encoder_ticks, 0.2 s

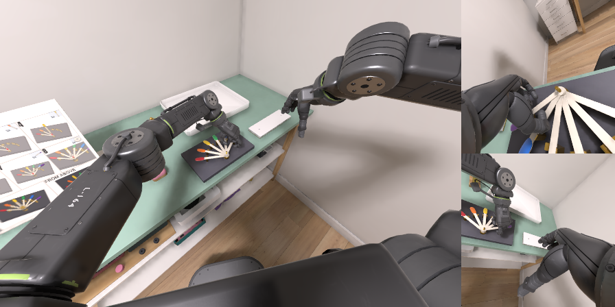R joints 144 70 -121 135 83 -75 64, 421 -239 1074, 0 0 -100, 100 0 0, 81, tips 13 -10 103, 18 89 104, 3 90 105, -11 90 102, -24 88 86. L joints 80 -7 -90 32 121 -77 -86, 554 -96 860, 0 1 -100, 48 88 1, 15, tips 14 -20 90, 14 -59 92, 6 -36 60, -8 -34 52, -18 -33 47. Torso joints 671. Base. Camera 129 -16 1336, 62 -12 -77, -18 -98 0
3686,2850,669,3589,2992,1190,2781,81,13,-10,103,18,89,104,3,90,105,-11,90,102,-24,88,86,2963,1968,1020,2411,3425,1168,1070,15,14,-20,90,14,-59,92,6,-36,60,-8,-34,52,-18,-33,47,671,0,0,2048

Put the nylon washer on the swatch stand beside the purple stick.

3686,2850,669,3589,2992,1190,2781,81,13,-10,103,18,89,104,3,90,105,-11,90,102,-24,88,86,2965,1970,1021,2414,3425,1167,1073,16,14,-20,90,14,-59,92,6,-37,61,-8,-34,53,-18,-34,47,671,0,0,2048
